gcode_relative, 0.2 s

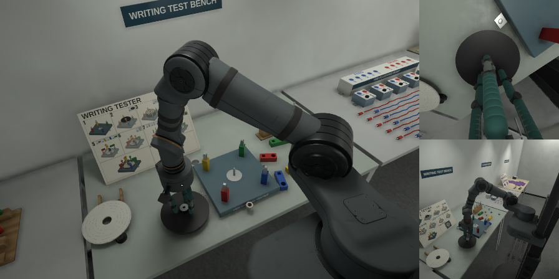R 480 214 56, -1 0 -100, 0 -100 0, 46. Base. Camera -23 296 786, 70 -27 -66, -42 -90 -7

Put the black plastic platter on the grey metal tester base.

G91 G1 X0.2 Y0.3 Z-9.8
